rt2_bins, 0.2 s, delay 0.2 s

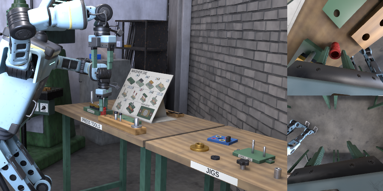R 429 -455 369, 0 -1 -100, 73 -68 1, 74. L 418 218 54, -1 1 -100, -47 -88 0, 40. Base. Camera 477 -2015 514, 8 98 -17, 100 -7 2

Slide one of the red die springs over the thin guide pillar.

0 128 128 128 128 128 128 84 128 128 134 128 128 129 255 128 128 128
